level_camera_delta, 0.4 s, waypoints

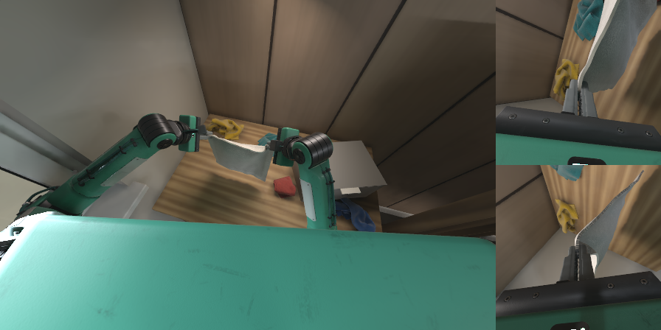R 81 466 371, -35 70 62, -15 61 -78, 4. L -146 464 420, 42 70 58, -10 67 -74, 3. Base. Head 3 58. Camera 1592, 0 85 53, 100 0 0

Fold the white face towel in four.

R500500500500500500502 L477500499501500507502 B500500500 E499500
